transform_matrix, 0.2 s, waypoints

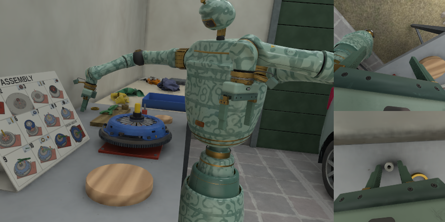R 485 -606 16, 22 -12 -97, -52 -85 -1, 40. L 374 363 191, 1 1 -100, 100 3 1, 110. Base. Camera 995 839 386, -59 -77 -23, -80 59 9
right matrix: 0.827 -0.519 0.216 0.485 -0.506 -0.854 -0.116 -0.606 0.245 -0.013 -0.969 0.016; gripper: 0.040
left matrix: -0.032 0.999 0.007 0.374 0.999 0.032 0.008 0.363 0.008 0.007 -1.000 0.191; gripper: 0.110
base: 0.000 0.000 0.000

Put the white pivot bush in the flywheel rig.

right matrix: 0.827 -0.519 0.216 0.485 -0.506 -0.855 -0.116 -0.606 0.245 -0.013 -0.969 0.015; gripper: 0.000
